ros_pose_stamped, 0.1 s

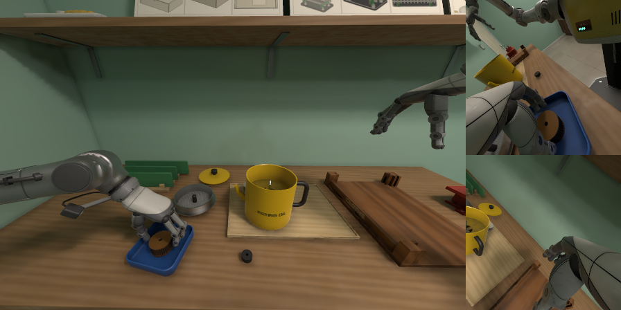R 409 -537 292, 0 0 -100, 100 0 0, 104, tips 9 -10 133, 25 112 135, 7 113 135, -11 113 131. L 466 93 38, 0 0 -100, 26 97 0, 66, tips 12 -9 134, 26 -92 135, 7 -92 135, -11 -43 69. Base. Head -14 24. Camera 144 -24 410, 89 -22 -41, -24 -97 0
right_pose: {position: {x: 0.4094, y: -0.5370, z: 0.2916}, orientation: {x: -0.707, y: -0.707, z: 0.000, w: 0.001}}
right_gripper: {position: 0.1037}
right_thumb: {thumb_x: 0.0088, thumb_y: -0.0100, thumb_z: 0.1331}
right_index: {index_x: 0.0249, index_y: 0.1123, index_z: 0.1349}
right_middle: {middle_x: 0.0065, middle_y: 0.1127, middle_z: 0.1353}
right_ring: {ring_x: -0.0114, ring_y: 0.1131, ring_z: 0.1313}
left_pose: {position: {x: 0.4664, y: 0.0928, z: 0.0383}, orientation: {x: 0.130, y: 0.992, z: 0.000, w: 0.001}}
left_gripper: {position: 0.0665}
left_thumb: {thumb_x: 0.0118, thumb_y: -0.0091, thumb_z: 0.1340}
left_index: {index_x: 0.0261, index_y: -0.0918, index_z: 0.1354}
left_middle: {middle_x: 0.0070, middle_y: -0.0917, middle_z: 0.1353}
left_ring: {ring_x: -0.0107, ring_y: -0.0435, ring_z: 0.0693}
base: {forward: 0.0000, left: 0.0000, turn_left: 0.000}
head: {pan: -0.243, tilt: 0.419}

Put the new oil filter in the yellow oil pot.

right_pose: {position: {x: 0.4092, y: -0.5373, z: 0.2915}, orientation: {x: -0.707, y: -0.707, z: 0.000, w: 0.002}}
left_pose: {position: {x: 0.4725, y: 0.0820, z: 0.0685}, orientation: {x: 0.123, y: 0.992, z: 0.000, w: 0.002}}
left_gripper: {position: 0.0697}
left_thumb: {thumb_x: 0.0117, thumb_y: -0.0076, thumb_z: 0.1340}
left_index: {index_x: 0.0261, index_y: -0.0926, index_z: 0.1354}
left_middle: {middle_x: 0.0070, middle_y: -0.0930, middle_z: 0.1353}
left_ring: {ring_x: -0.0107, ring_y: -0.0437, ring_z: 0.0706}
head: {pan: -0.246, tilt: 0.421}
